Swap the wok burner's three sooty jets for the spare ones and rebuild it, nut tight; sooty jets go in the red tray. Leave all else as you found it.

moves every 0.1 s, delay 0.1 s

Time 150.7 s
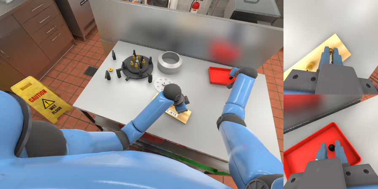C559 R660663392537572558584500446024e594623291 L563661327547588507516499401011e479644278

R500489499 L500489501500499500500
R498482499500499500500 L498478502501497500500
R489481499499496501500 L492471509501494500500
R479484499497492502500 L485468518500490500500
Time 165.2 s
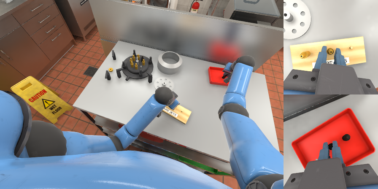C559 R648664394524587542587500451024e594615300 L548661337538588530564500423011e472647274

hold
R499494500 L500494500
R498484500500499500500 L499484500
R492479501501498499500 L498473503501499500500
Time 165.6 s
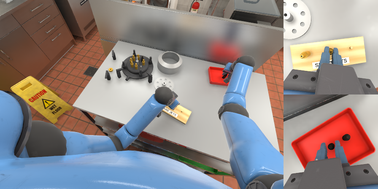C559 R648662394524588542587500451024e594615299 L548659337537588530564500423011e473646275

R482481503502496499500 L495465507501498500500
R469485506503493498500 L489465517500497500500
R457487509505490498500 L481471529499497500500
R449489510506489498500 L475480538500497500500
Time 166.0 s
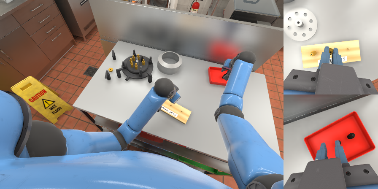C559 R637654396522585547591499458024e588621297 L545645342537587532566500425011e477643283

R446489511506489498500 L472488543500496500500
R446489511506489498500 L471494545500496500500
R447488510506489498500 L471498545501497500500
R447489509506489499500 L471500545501497500500
